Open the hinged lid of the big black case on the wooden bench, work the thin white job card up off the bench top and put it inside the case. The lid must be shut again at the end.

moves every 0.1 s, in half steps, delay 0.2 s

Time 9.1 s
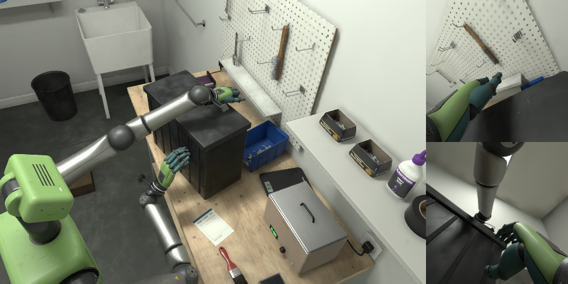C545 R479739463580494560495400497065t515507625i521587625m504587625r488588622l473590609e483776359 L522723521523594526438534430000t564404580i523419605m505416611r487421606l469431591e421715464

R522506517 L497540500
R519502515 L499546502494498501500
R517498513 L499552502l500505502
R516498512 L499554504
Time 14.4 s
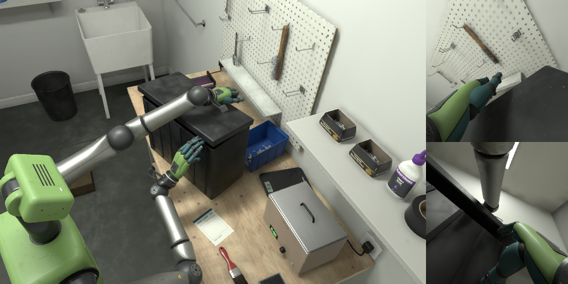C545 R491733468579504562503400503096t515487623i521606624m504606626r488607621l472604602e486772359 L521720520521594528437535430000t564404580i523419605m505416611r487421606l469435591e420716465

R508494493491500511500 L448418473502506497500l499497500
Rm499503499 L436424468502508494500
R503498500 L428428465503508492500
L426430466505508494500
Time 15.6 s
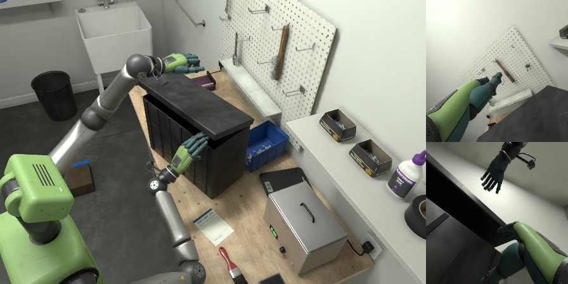C545 R494725466577519561515402512096t515487623i521606624m504606625r488607621l472604602e489768359 L481671499539586532433550445000t564404580i523419605m505416611r487421606l468432591e392707483

R528412529494500508500 L431556478510498487500
R539418538m500502500 L435576480511496486500
R547424547e503432532 L436586481511496486500
R554432551499502502500m501501500e505422529 L436590478511496486500
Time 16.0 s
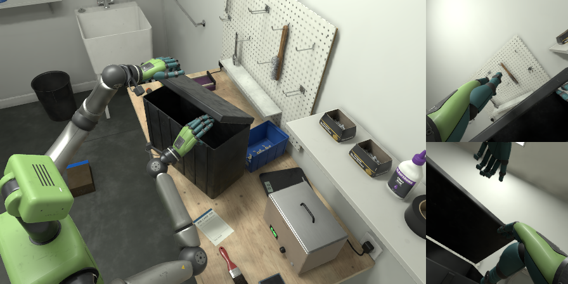C545 R498706470575529560522404518096t515487623i521606624m503607625r488607621l472604602e490756368 L465674493546580538438560450000t564404580i523419605m505416611r487421606l468432591e379716488

R557440557e510402523 L436590478511496486500
R561448559498500503500m501500500e509388517 L445588476510498487500
R564452562495500506500m500499500e498386519 L459586468506502492500
R562460560494500508500m500499500e482392524 L482584458502508501500
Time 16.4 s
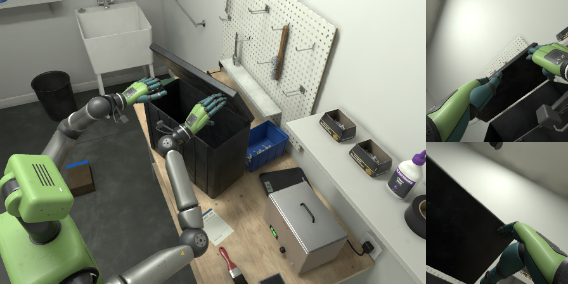C545 R509690481575530559524405519096t515487623i521605624m504608625r488607621l472604602e491738375 L451693489554570547447572454000t564404580i523419605m505416611r487421606l468432591e357732490

R560468556493500510500e463420532 L503580450497512508500
R553478549493500510500m500499500e451454541 L524576443492518514500
R543490543494500508500e447470540 L536574437488522519500
R528498532496500505500 L542570436488524519500
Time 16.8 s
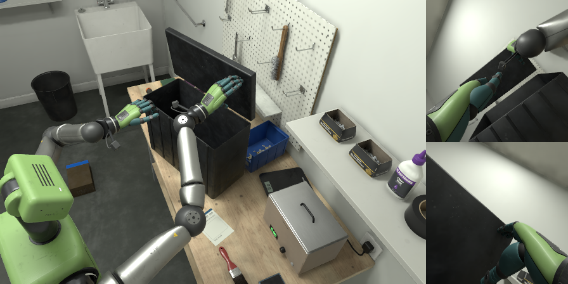C545 R523681494574537557529407523096t515487623i521606624m504607625r488607621l472604602e488716380 L446711480557568546446573459000t564404580i523419605m505416611r487421606l468432591e343741488

R520500523498500503500 L543570435488524519500
R510502507 L543572435488524519500e548524497
R498502493500502500500 L543574435490522520500e549524495
R489502469500508500500 L542574436490520523500
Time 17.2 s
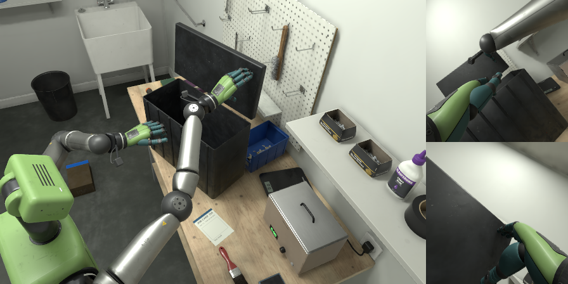C545 R530679502572542555533409526096t515487623i521606624m504606625r488607621l472604602e477709387 L456729463553580528428560465000t564404580i523419605m505416611r487421606l468432591e354748487

R477500445500512500500 L541572440488518526500
R481500423501514498500 L543574445490516530500
R494500410501516496500 L545578449490512533500
R511498407501516496500e547548455 L545578451492510534500
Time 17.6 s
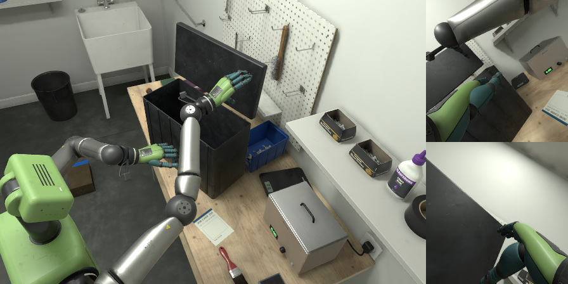C545 R527679495574542552535409524096t515487623i521606624m504606625r488607621l472604602e483713383 L463744451542589516416545471000t564404580i523419605m505416611r487421606l468432591e364752486

R524496403502518494500e543548455 L544580453492508534500
R534496400502518491500 L544578453493508535500
R536494401502518491500 L544578453492508537500
R536494401503518492500 L544578453490508535500
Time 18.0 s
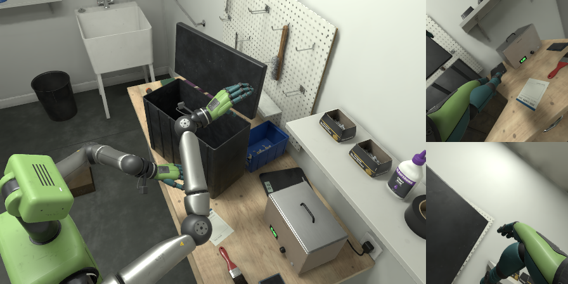C545 R529678474582538543534408518096t515487623i521606624m504606625r488607621l472604602e495723373 L472762439519598506405520476000t564404580i523419605m505416611r487421606l468432591e381756481

R534496403503518492500 L544580453492508534500
R534496403502518491500e529532446 L539574456494508531500
R536494401502518491500e517552458 L534564463494508528500
R534494403503518492500e515548458 L525546474494506521500
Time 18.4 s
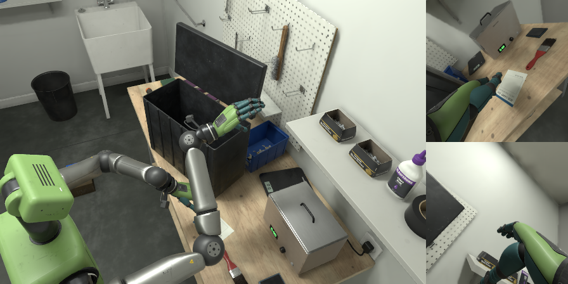C545 R538677449590531531529405511096t515487623i521606624m504606625r488607621l472604602e505731357 L482782427488599499402488483000t564404580i523419605m505416611r487421606l468432591e400761470

R537496402503518492500 L516530482496504512500
R535494406502518491500 L507516490499502504500
R531494413502516491500
R523496434502512494500
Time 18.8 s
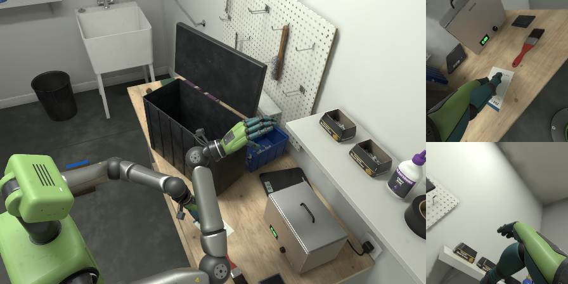C545 R546675427595525520524403506096t515487623i521606624m504606625r488607621l472604602e509738345 L486791422474597496404474488000t564404580i523419605m505416611r487421606l468432591e406762465

R515498454502510497500
R508500476
hold
hold
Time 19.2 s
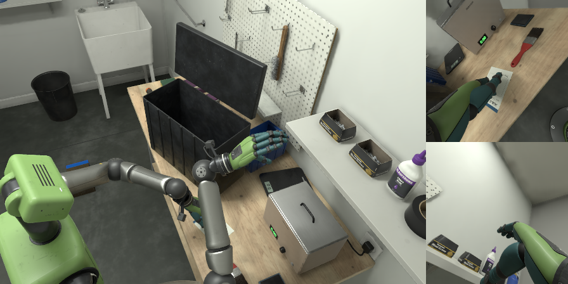C545 R551674414597521512521402502096t515487623i521606624m504606625r488607621l472604602e511740339 L486791422475597497404474488000t564404580i523419605m505416611r487421606l468432591e406762465

hold
hold
Lt505506504i500498505
Lt512531520i499492514m500496504r500498503l501499502
Lt500563538i499480518m500490509r500490511l502492509
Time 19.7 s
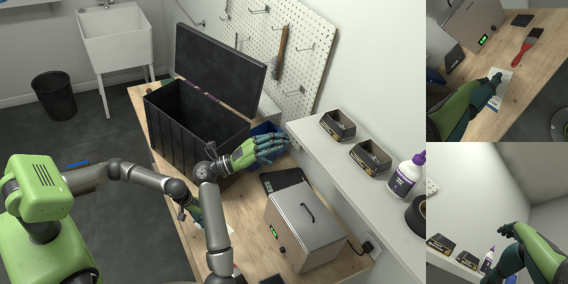C545 R551675413597521512521402502096t515487623i521606624m504606625r488607621l472604602e511740338 L486791422475597497404474488000t564404580i523419605m505416611r487421606l468432591e406762465

Lt467586541i498481514m499483512r501483514l503476514
Lt446579526i499487506m499484510r501479512l503469509
Lt454549509i499498501m499490505r501482505l502471500
Lt472525498i500498500m500495502l501487498
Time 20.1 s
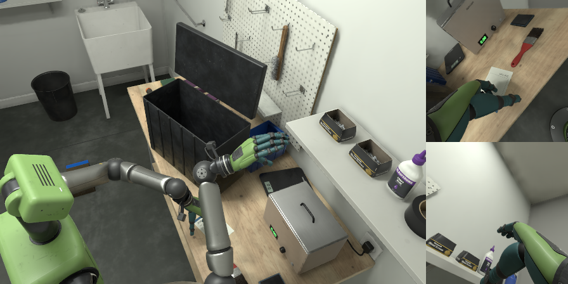C545 R551675413597521512521402502096t515487623i521606624m504606625r488607621l472604602e511740338 L486791422475597497404474488060t557475622i522397625m504402622r487407618l470415604e406762465

Lt488510497m500498500
Lt499506498i500494498m500494499r500495499l499497498
Lt496502499i501493497m500483495r498484494l498495497
Li502493497r497484493l496495497
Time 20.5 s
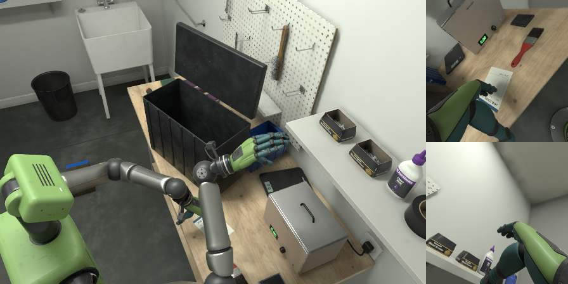C545 R551674413597521512521402502096t515487623i521606624m504606625r488607621l472604602e511740338 L486791422475597497404474488096t518512623i521396625m504393625r488393621l471396603e406762465

Lt496500500i502493497m501484494r497485492l497496497
Lm501484492r498486491l497496497
Li501493497m500485492l498495496
Li500493497m500488494r500493495l498493494
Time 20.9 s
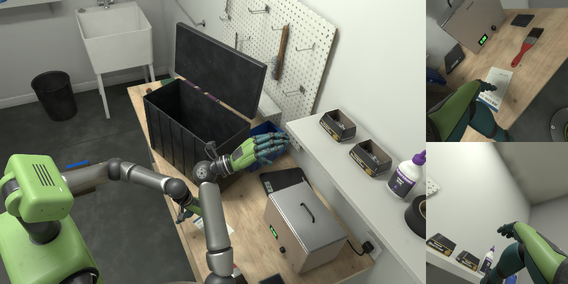C545 R551674413597521512521402502096t515487623i521606624m504606625r488607621l472604602e511740338 L486791422475597497404474488096t515512623i523392623m504375620r485375613l468392600e406762465

Li500493497m500492496r500497498l498494494
Li500493497m500494497r500498499l498494494
Li501494496m500494496l498494494
Li501493496m500494496
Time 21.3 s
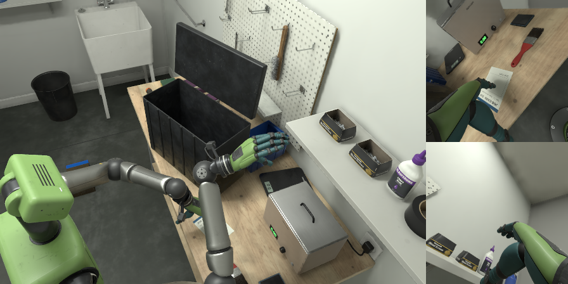C545 R551675413597521512521402502096t515487623i521606624m504606625r488607621l472604602e511740338 L486791422475597497404474488096t515512623i523385620m504359612r484366607l465384593e406762465

Li501491494m500495496
Li501489492m500496497
Li500499500m500499500
L500510500i500498499
